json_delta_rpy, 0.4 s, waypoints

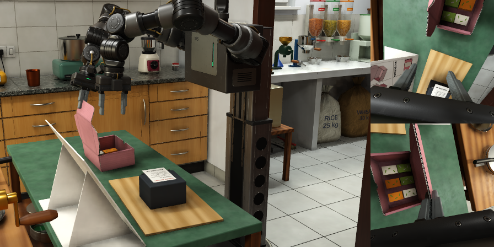R 658 -46 223, 32 31 -89, 94 0 34, 2. L 625 225 256, 7 0 -100, -100 -1 -7, 65. Base. Camera 1121 1677 618, -46 -85 -26, -88 47 0

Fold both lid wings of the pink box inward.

{"right": {"position": {"x": 14.9, "y": -0.4, "z": -18.2}, "rotation": {"roll": 0.2, "pitch": -13.1, "yaw": -0.1}, "grip": 0.00}, "left": {"position": {"x": 1.4, "y": 0.0, "z": -1.1}, "rotation": {"roll": 0.0, "pitch": 0.1, "yaw": 0.0}}, "base": {"forward": 0.0, "left": 0.0, "turn_left": -0.1}}
